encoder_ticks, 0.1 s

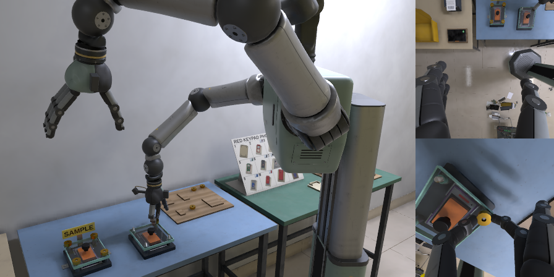R joints 76 40 -113 81 -57 -6 -129, 525 -289 844, 0 -1 -100, -17 -99 1, 21, tips 0 -22 145, 23 91 139, 0 17 146, -23 91 139. L joints 143 37 -124 86 -79 39 164, 591 258 1387, 20 -17 -97, -87 -49 -9, 126, tips 0 76 145, 23 -74 147, 0 -74 147, -23 -74 147. Torso joints 881. Base. Camera 337 1012 1588, -2 -96 -29, -100 1 1
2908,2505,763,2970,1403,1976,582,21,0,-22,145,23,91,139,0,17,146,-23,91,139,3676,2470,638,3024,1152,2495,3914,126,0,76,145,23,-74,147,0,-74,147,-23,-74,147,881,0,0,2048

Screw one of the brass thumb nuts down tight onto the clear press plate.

2872,2515,824,2960,1376,1952,896,7,0,-14,142,23,90,140,0,7,142,-23,90,140,3674,2471,638,3026,1153,2493,3915,126,0,76,145,23,-74,147,0,-74,147,-23,-74,147,883,0,0,2048
